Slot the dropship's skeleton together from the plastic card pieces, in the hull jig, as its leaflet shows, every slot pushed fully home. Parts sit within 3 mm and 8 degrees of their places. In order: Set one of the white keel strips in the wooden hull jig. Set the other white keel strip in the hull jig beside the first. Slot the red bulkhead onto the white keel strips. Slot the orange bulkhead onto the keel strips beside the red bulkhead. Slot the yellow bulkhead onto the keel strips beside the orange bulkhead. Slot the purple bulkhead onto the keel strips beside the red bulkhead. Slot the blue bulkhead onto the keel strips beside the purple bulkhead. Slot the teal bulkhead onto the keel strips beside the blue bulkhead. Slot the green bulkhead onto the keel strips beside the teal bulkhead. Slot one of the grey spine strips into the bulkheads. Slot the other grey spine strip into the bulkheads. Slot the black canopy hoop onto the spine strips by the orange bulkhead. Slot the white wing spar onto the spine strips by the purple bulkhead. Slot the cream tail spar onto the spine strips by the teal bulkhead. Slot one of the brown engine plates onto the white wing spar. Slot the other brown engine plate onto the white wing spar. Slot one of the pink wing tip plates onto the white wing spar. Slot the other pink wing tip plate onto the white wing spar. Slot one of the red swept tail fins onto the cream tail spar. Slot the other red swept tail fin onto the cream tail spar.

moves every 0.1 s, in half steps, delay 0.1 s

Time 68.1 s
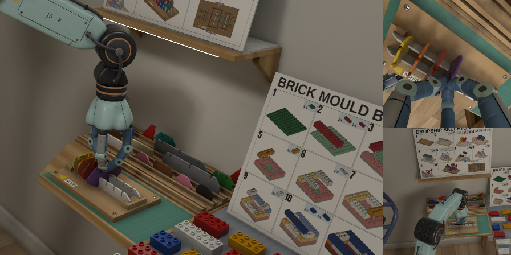C523 R466624488498600496576499435000t500492644i504505644m495504644e390533468

hold
R500502500t500516490i480487483m520488484
Rt500502499i498499499m502499499
R500500500t500498500i501501500m499501500
R500498500t500496500i503502500m497502500
R500492500t500493500i507503500m494503500
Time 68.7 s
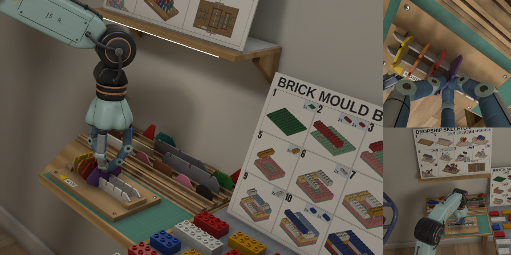C523 R466624488498600496576499435002t500490645i506506645m493505645e390533468

R500482500t500491501i508503501m493503501
R500472504500498500500t500494502i508502502m493503502
R501468509502494499500i503500501m497501502
R500478523505486497500t500507498i492494496m507495497
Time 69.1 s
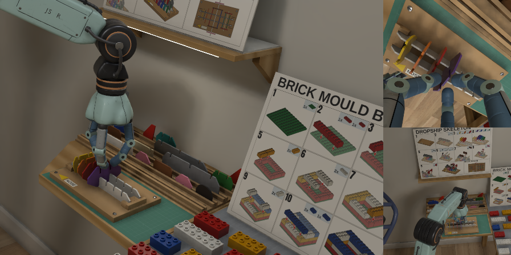C523 R466621489498600496576499436018t500481646i513509646m487508645e389533467

R501492537506478494500t500503500i499499500m500499501
R502500547507470492500t500509496i490494494m510494494
R501502553508466491500t500498501i503502502m497501502
R502500555508464491500t500498501i504502502m497502502
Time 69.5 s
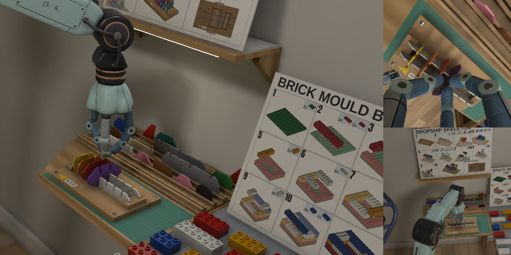C523 R467618496502600500585498448009t500486645i510506644m490506645e387532468

R502500555508464491500
R502502555507466489500t500499501
R499502554506466487500
R499500554506464487500
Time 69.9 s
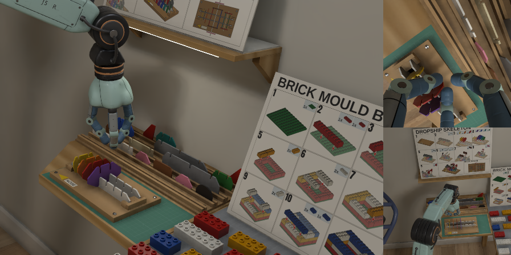C523 R467618508509599507596494472015t500484646i513508646m487508646e386532470

R500500556506464487500
R502502555506466487500
R502502555505466485500
R500502556504466484500
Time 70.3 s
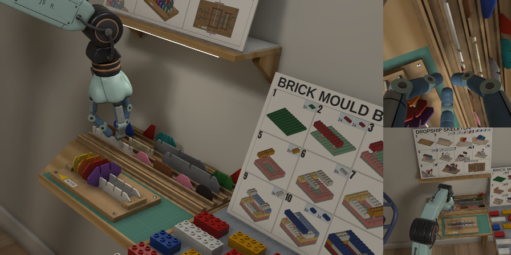C523 R467618520515598514599485498015t500484646i513508646m487508647e386532471

R500502556504466484500
R500502556504466484500
R500502556502466483500
R500502556501466481500
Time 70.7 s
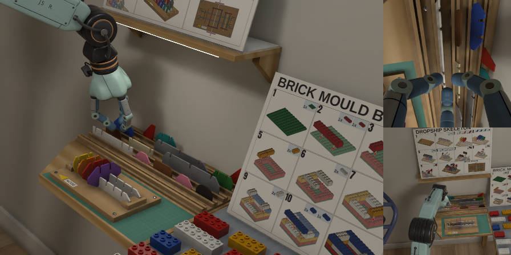C523 R468619532522595522594473522015t500484646i513508646m487508647e386532474

R502502555501468481500
R501500553501468481500
R499500554501468481500
R500502548499472482500
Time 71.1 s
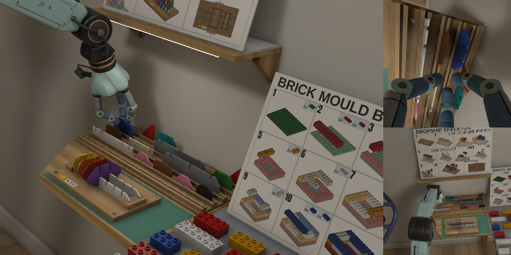C523 R468619544529592528581461544015t500484646i513508646m487508647e386533476

R500502544500476484500
R499502535499480487500
R500500528498484489500
R501502518500490496500
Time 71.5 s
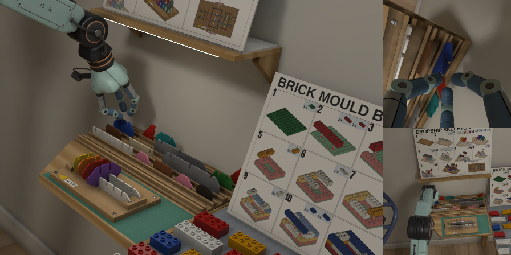C523 R468619555534588533564452560015t500484646i513508646m487508647e387535480

R501504509500496500500
R501504502498498501500
hold
hold
